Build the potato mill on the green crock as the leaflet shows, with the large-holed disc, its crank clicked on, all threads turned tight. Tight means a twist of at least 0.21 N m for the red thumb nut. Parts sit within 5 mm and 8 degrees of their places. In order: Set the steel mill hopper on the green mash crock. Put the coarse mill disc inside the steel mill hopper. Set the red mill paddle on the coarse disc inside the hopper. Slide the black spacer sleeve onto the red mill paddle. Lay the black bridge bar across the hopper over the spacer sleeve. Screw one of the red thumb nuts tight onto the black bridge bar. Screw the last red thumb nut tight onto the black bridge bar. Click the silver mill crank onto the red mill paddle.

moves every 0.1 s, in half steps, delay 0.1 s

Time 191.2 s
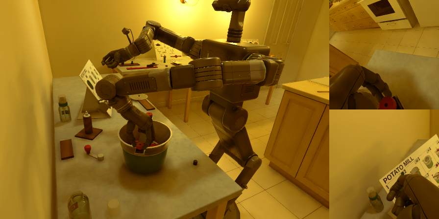C525 R428564499443564448433500574028t516517606i516576607m506544574r490540566l478539560e483523581 L485604396500600500403500524020t517472624i524437625m506436625r490459558l479459552e534540398

L503496500499624502500t498480494r499499499l500499499
L504498501499624502500
L504498501500624500500
L503498502500624500500r500499499
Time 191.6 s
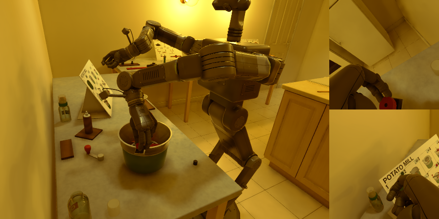C525 R428564499443564448433500574028t516517606i516576607m506544574r490540566l478539560e482522581 L485604396500600500453500588020t516472624i524437625m506436625r490458557l478458551e540530392

L502498501500624500500
L503498502500622500500
L504498501500622500500e580480443
L504498501502622501500
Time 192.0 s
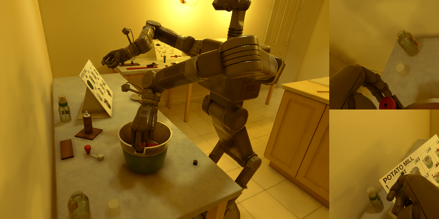C525 R429564499443564448433500574028t516517606i516576607m506544574r490540566l478539560e482522581 L484604396501600500533500594020t516472624i524437625m506436625r490458556l478458551e551524382

L504498501502620501500
L504498501502614501500e588524446
L504498501502602501500
L503498500502592501500
